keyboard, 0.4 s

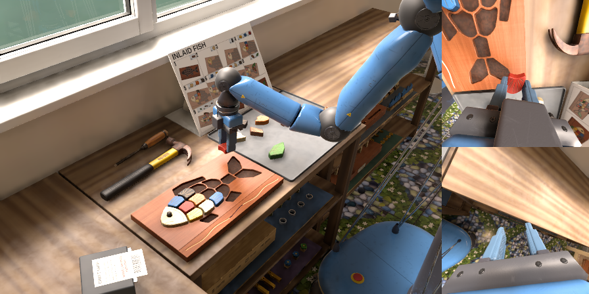R 667 676 1548, -19 87 44, 16 -42 89, 42. L 30 801 1107, 1 100 0, -54 0 84, 33. Base. Camera 876, 1 59 81, 100 -1 0

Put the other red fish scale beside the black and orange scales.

L> a57 f2 s96 q8 x6
